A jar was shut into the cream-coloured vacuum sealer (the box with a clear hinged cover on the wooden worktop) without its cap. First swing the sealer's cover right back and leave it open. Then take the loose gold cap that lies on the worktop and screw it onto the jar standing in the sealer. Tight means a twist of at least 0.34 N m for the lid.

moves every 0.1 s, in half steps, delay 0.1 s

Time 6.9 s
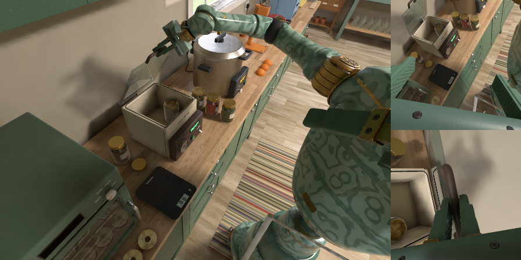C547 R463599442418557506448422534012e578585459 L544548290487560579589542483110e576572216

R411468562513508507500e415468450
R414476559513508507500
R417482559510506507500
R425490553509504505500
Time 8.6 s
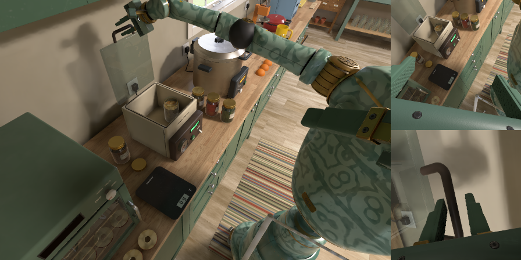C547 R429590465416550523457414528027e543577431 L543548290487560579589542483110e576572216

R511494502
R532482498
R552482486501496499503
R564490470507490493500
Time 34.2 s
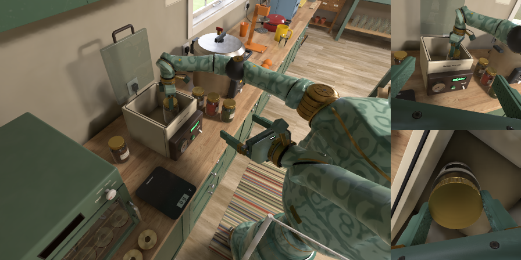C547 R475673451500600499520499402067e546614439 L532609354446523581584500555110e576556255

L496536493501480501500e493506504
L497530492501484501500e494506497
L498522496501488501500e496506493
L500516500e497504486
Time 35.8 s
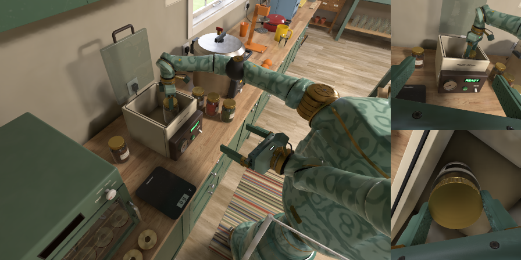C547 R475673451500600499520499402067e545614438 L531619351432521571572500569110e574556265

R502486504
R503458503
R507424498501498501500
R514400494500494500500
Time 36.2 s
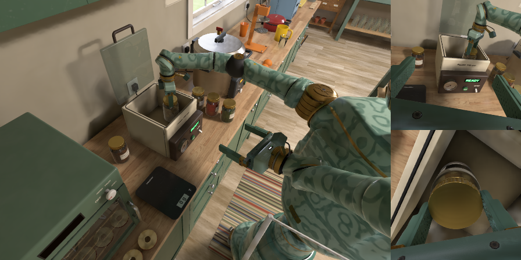C547 R475668451501600500520500402067e547612440 L530619351432521571572500569110e574556265

R520392491499480501500
R519392488499464501500
R522394491499456499500e510440495
R525392485499454499500e505438491
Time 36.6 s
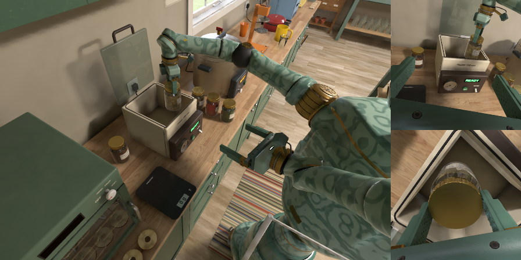C547 R479645448500600500539500408067e551603443 L531619351432521571572500569110e574556265

R529400469500452500500e511446494
R534414449500450500500e510454495
R539442429499450499500e511470500
R541462412499450499500e508478500
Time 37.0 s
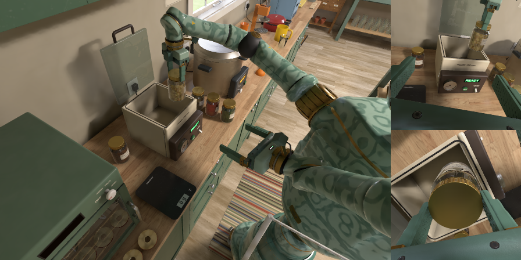C547 R484628442500600500565500424067e555593445 L531619351432521571572500569110e574556265

R542474405499450499500e504480496
R542474402499450499500e495476487
R543474401499452499500e490474482
R543472401499452499500
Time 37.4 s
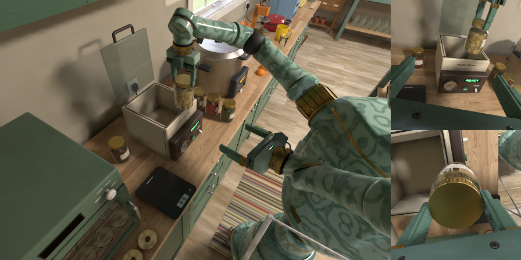C547 R494621419500600501590500457067e559591447 L531619351432521571572500569110e574556265

R544472404499450499500
R544474404499450499500
R544474404499450499500
R545472402497450500500
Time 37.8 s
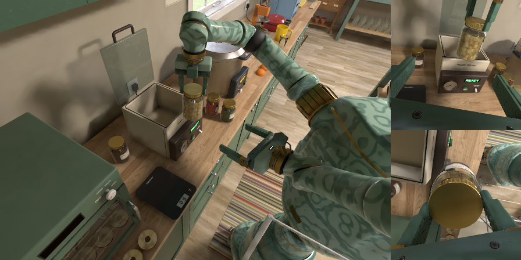C547 R503616398500600501600500493067e558587444 L531619351432521571572500569110e574556265

R544472404497452500500
R544474407500452500500
R540478417500456500500
R534480425499462499500
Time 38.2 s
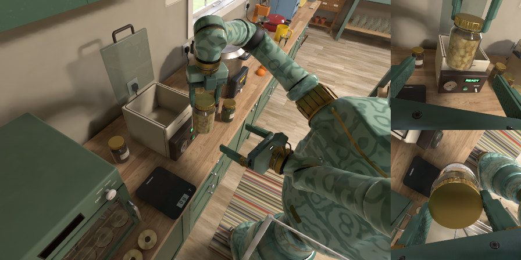C547 R511611377500600501596500528067e553582438 L531619351432521571572500569110e574556265

R528484444499470499500
R520488461499478501500
R512492481
R506494497500496500500
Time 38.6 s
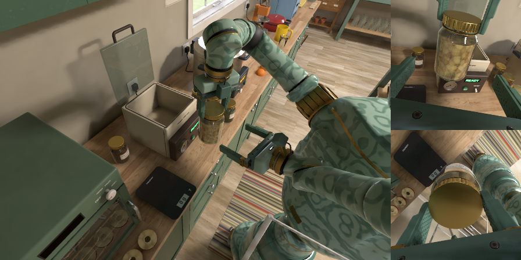C547 R516609366500600500589500546067e549579431 L531619351432521571572500569110e574556265

hold
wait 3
R504496504
hold
R504496504
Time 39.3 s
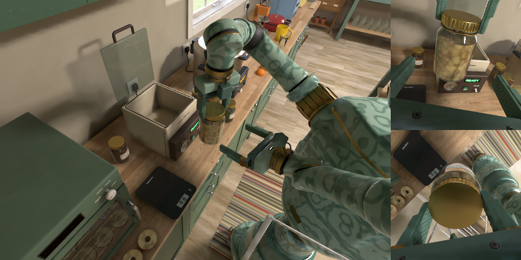C547 R516609366500600500588500547067e548578430 L531619351432521571572500569110e574556265

hold
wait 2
L486508517
L469516534500500500497
L455522548
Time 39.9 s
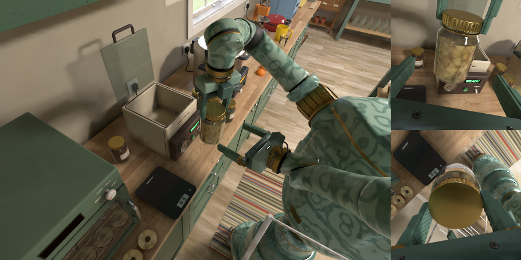C547 R517608365500600501588500547067e548578430 L528620353432521571572500569110e573557266

L447524557500500500495
L447522560e474536522
L452518557
L462512547e476534502
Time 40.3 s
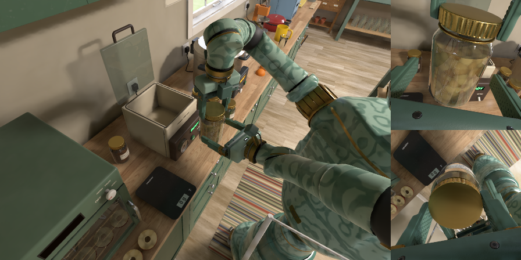C547 R516608366500600500588500547067e548578430 L518625363433521571572500569102e568564275

L474508533e474534484
L488506519e481522474
L497502509500500500497
L502500504500500500497
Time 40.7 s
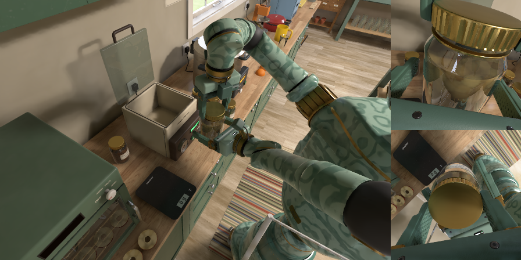C547 R516608365500600500588500547067e548578430 L511627370432521571572500569102e564570280

L504500504500500500460
L504500504500500500460
L500500503499500501460
L500500503500500503490
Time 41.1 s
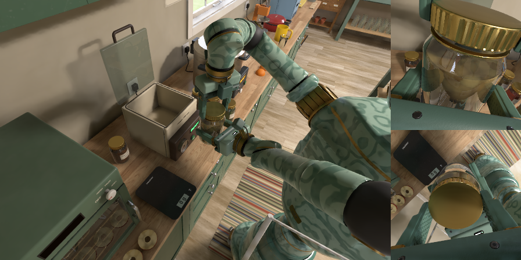C547 R516608366500600500588500547067e548578430 L512627370433521571572500569075e564570280

L503500503500500500490
L503500503500500500490
hold
hold
hold
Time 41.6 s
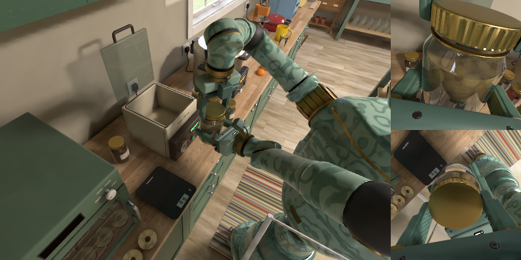C547 R516608365500600500588500547067e548578430 L512627370433521571572500569075e564570279

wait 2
R504498504500526500500
R504498504500550500500
R503498506500556500500
R503498506500552500500
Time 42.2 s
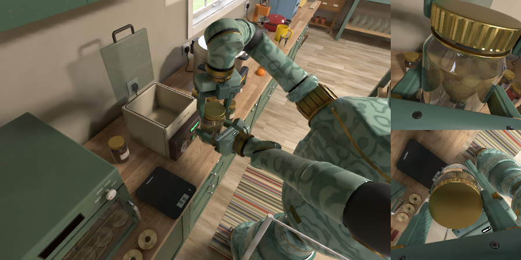C547 R516608365500600500597500525067e548579430 L512627370433521571573500569075e564570279

R504498504500542500500
R504498504500530500500e486488474
R504498504500516500500
hold
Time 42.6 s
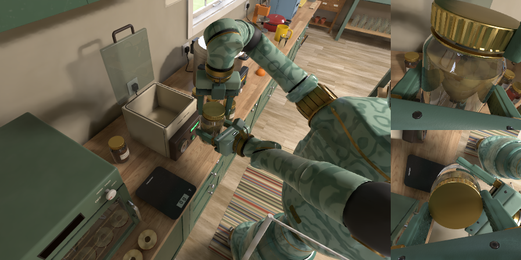C547 R516608366500600501600500497067e547579430 L512627370433521571573500569075e564570279

hold
R503498506499532501500
R504498504499562501500
R504498504499562501500
